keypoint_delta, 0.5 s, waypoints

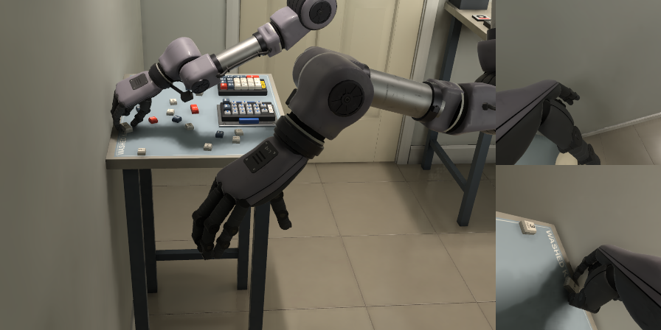R -272 682 1332, -31 91 27, -85 -14 -50, 12, tips 15 28 124, 22 67 125, 5 43 74, -11 40 66, -27 37 59. L 12 486 650, 0 100 0, 94 0 35, 96, tips 15 12 123, 26 -105 124, 5 -106 125, -16 -106 122, -40 -102 103. Base. Camera 700, 2 51 86, 100 -4 0

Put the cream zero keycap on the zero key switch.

R500501500492499495508502506t500507500i500495500m500500500r500500500l500500500 L500500500 B500500500
